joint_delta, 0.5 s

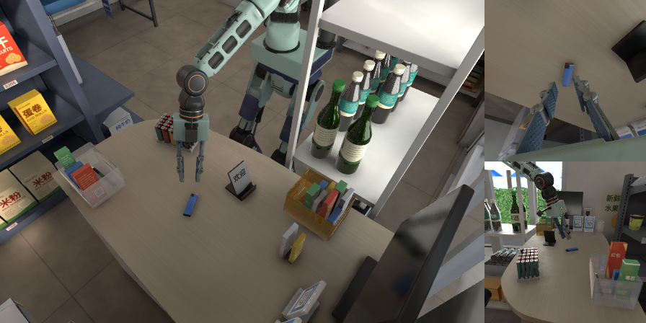R joints -33 52 -37 79 53 43 109, 707 154 101, 35 17 -92, -72 68 -15, 34. Torso joints 381. Base. Camera 1054 640 866, -49 -40 -77, -64 77 0

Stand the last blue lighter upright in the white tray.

R506563520496590443662500 B500500500
